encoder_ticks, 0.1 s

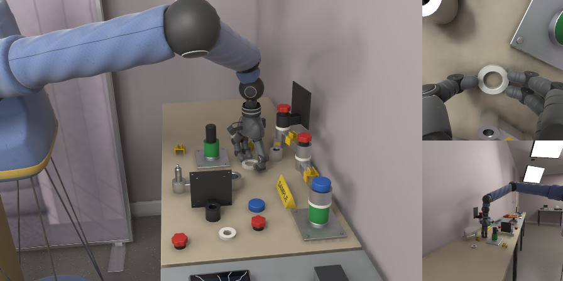R joints 107 27 -121 98 -65 11 54, 795 -136 6, 0 1 -100, -26 97 1, 46, tips 0 -35 160, 15 33 160, -15 34 160. Torso joints 648. Base. Camera 447 -1354 712, 16 88 -44, 98 -19 -3
3266,2359,669,3167,1313,2176,2668,46,0,-35,160,15,33,160,-15,34,160,648,0,0,2048

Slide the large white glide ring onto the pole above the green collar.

3267,2361,670,3168,1312,2177,2667,31,0,-32,158,15,29,159,-15,30,159,648,0,0,2048
